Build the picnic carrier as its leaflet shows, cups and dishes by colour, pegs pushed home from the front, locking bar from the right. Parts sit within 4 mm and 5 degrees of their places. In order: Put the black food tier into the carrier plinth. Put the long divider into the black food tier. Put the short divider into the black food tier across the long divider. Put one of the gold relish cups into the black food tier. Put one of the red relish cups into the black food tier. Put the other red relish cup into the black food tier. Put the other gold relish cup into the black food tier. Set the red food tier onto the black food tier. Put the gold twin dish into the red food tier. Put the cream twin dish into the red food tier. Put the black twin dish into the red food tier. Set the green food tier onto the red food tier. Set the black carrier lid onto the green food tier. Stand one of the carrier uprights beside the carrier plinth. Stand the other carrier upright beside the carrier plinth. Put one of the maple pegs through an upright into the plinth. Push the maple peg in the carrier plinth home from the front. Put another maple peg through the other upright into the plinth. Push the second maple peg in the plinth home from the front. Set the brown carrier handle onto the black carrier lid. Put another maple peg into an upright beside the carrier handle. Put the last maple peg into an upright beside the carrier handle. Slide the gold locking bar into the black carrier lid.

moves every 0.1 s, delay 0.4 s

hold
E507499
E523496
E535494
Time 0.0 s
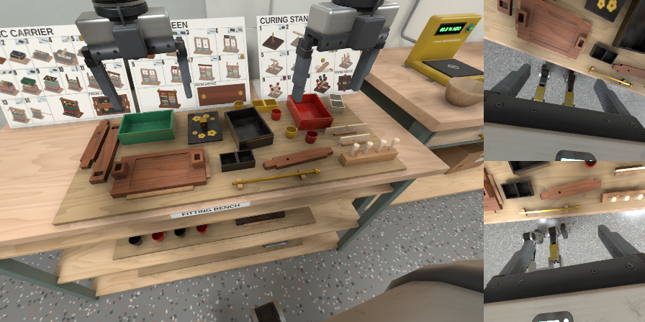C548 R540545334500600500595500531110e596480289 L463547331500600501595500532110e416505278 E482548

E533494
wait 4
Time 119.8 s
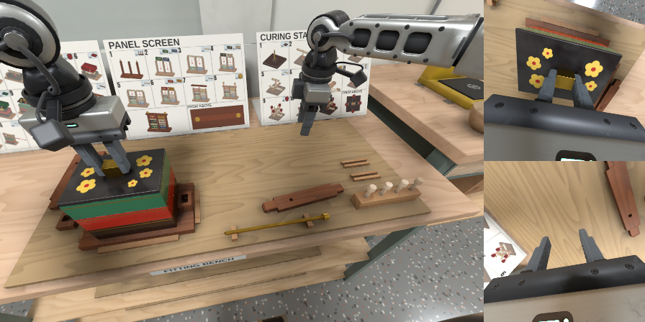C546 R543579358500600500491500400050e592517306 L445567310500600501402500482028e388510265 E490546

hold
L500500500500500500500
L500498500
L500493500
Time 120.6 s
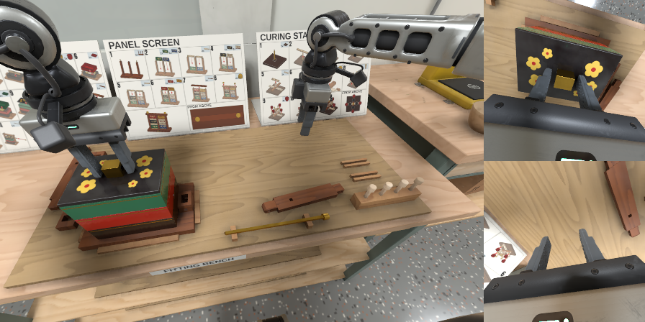C546 R543579358500600500491500400050e592517306 L445567310500600501402500482044e388511265 E490546

L467498527504500501500
L460516533505500501500
L459525534506501501492
L459529534506501501500
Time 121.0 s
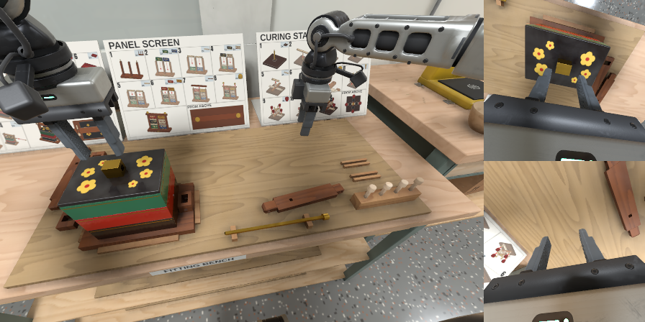C546 R543579358500600500491500400050e592517306 L441555313500600504402500482044e388505263 E490546

L459530534506500501500
L459530534506500501500
L460530534506501501500
L460530534507501502500
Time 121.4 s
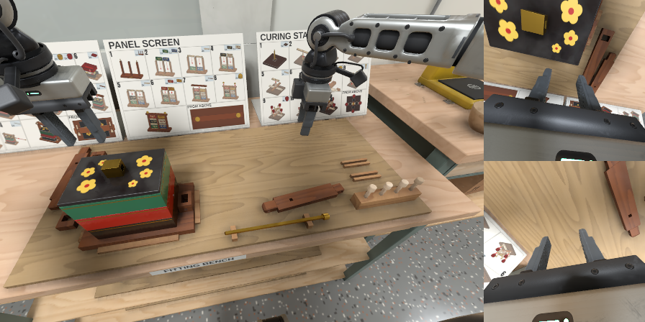C546 R543579358500600500491500400050e592517306 L426562326499599510401501483044e386510261 E490546

L460530535507500502500e505513510
L460530534506500501500e508513513
L461529534506500501500
L464527531506500501500
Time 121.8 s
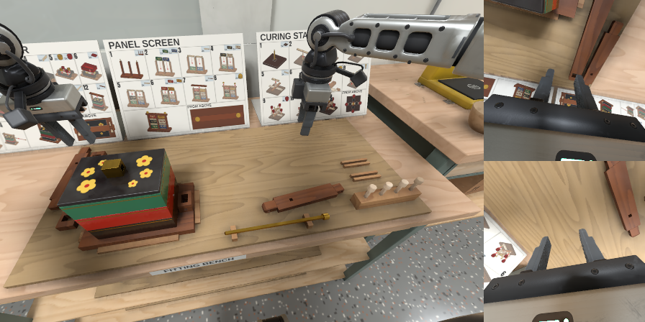C546 R543579358500600500491500400050e592517306 L408575341498598518401501484036e385517262 E490546

L469523527505501501500
L478516519504501501500
L488510512503500501500
L495504506
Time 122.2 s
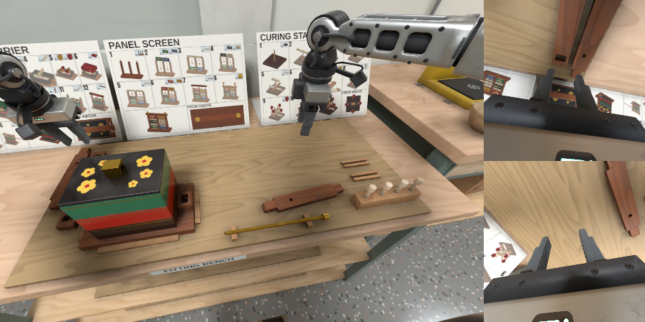C546 R543579358500600500491500400050e592517306 L391588355496596526401501484036e388524268 E490546

hold
hold
L500506501
L499512501
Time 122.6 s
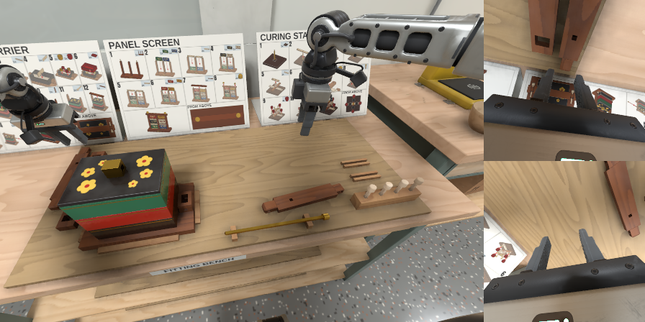C546 R543579358500600500491500400050e592517306 L382594362496595531401500485036e394530275 E490546

L499519502
L500523503
L500519502
L500512501
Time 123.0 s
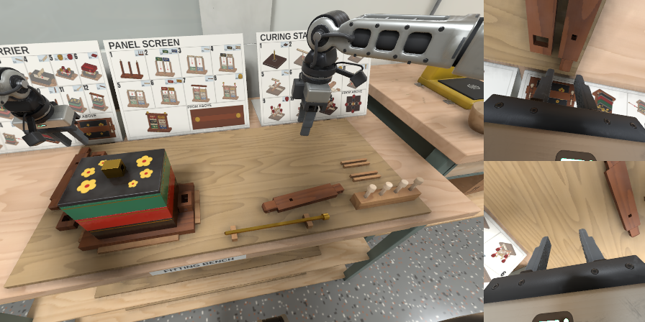C546 R543579358500600500491500400050e592518306 L382596363495595531401500485036e395532275 E490546

L500505501
L500503501500500501464
hold
hold
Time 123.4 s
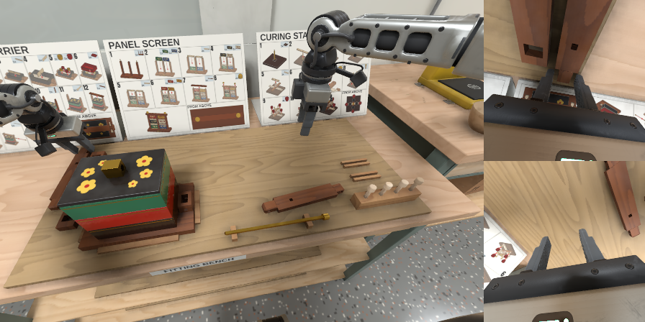C546 R543579358500600500491500400050e592517306 L382604363495595531401500485036e397536277 E490546

hold
L500499500
L500493500
L500485499501500499500
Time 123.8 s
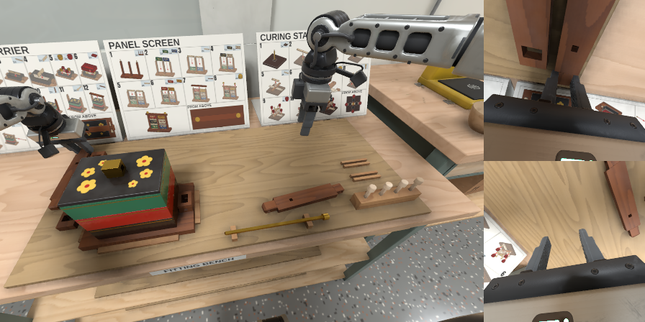C546 R543579358500600500491500400050e592517306 L382605364495595531401499485022e398537278 E490546

L503471496503505495500
L507459493505511491500
L512452489507518486500
L515449487509523482500
L516446485512524481500
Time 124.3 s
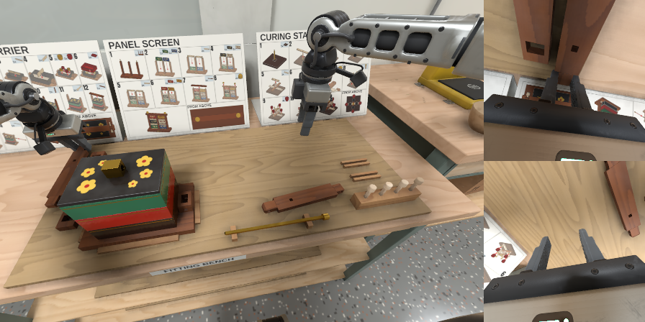C546 R543579358500600500491500400050e592517306 L382600363496595532401501486022e396535277 E490546

L517445484514524480500
L516445484515523480500
L515446483516522481500
L517449480518521481500
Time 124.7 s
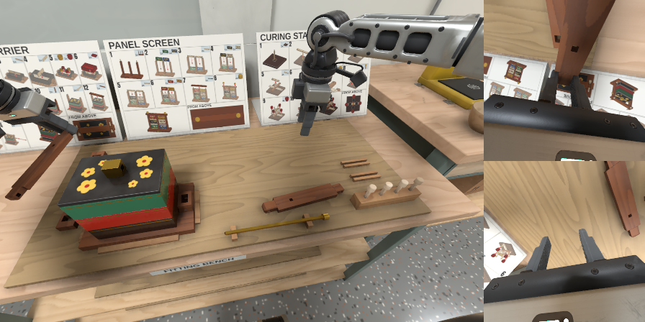C546 R543579358500600500491500400050e592518306 L387579359527588540404522515022e387529267 E490546

L518454477519520481500
L520464471520518481500
L523473465521517480500e488515469
L526484458523515480500e486517461
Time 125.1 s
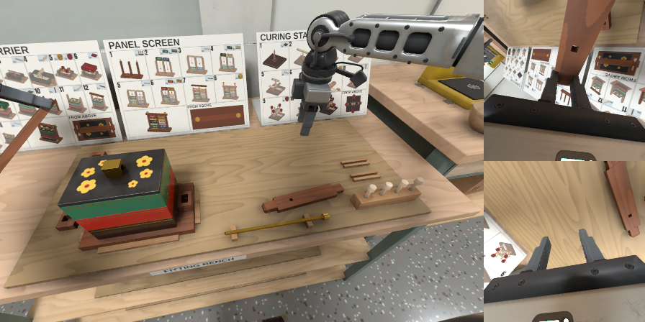C546 R543579358500600500491500400050e592518306 L394555351563564543425539553022e383529260 E490546

L527493453523513480500e488518456
L527499452523511479500e491515459
L527503453523510479500
L524506456521509481500
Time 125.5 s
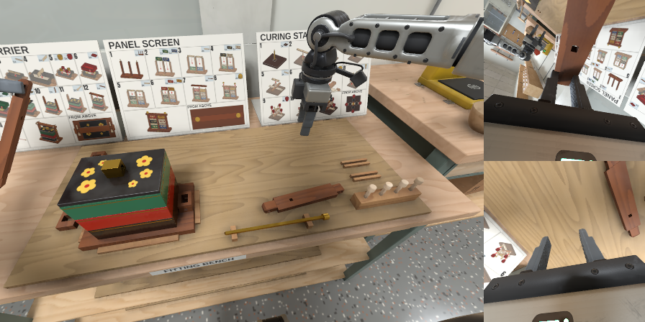C546 R543579358500600500491500400050e592517306 L404540337588529537454535582022e378533251 E490546

L520507462519507483500
L514507473513504487500
L508505484508502492500
L504503493
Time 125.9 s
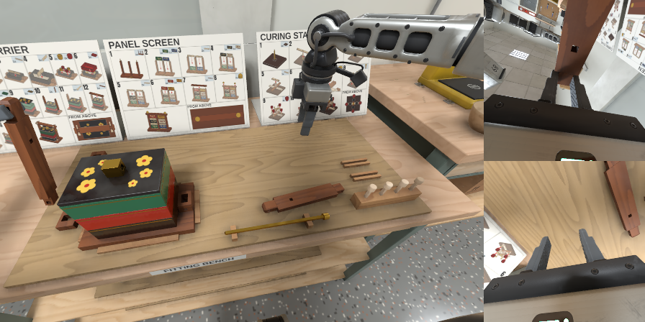C546 R543579358500600500491500400050e592517306 L415540316596489525476514596022e374539233 E490546

L502501498
L501501500500501500500
hold
L500500500
